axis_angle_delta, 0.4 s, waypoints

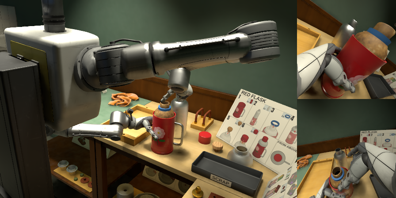R 536 -130 310, 17 66 -73, 97 -25 0, 72, tips 9 -10 133, 17 107 136, 7 47 82, -11 43 71. L 549 -73 101, 19 -92 -34, -98 -20 0, 104, tips 9 11 132, 25 -111 134, 7 -111 136, -11 -109 132. Base. Camera -387 -760 752, 71 59 -38, 65 -76 3

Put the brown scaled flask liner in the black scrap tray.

right position: 0.1 1.4 -1.5; rotation: -0.86 -0.08 -0.50 0.4; gripper: 5.3; thumb: 0.3 1.6 0.1; index: 0.0 -0.8 0.0; middle: 0.0 0.0 -0.2; ring: 0.0 0.0 -0.1
left position: -0.1 0.0 -0.1; rotation: -0.80 0.59 0.15 0.3; gripper: 9.1; thumb: -0.2 -4.1 0.0; index: -0.2 3.9 0.3; middle: -0.2 2.0 0.0; ring: 0.1 0.8 0.1
base: 0.0 0.0 0.0
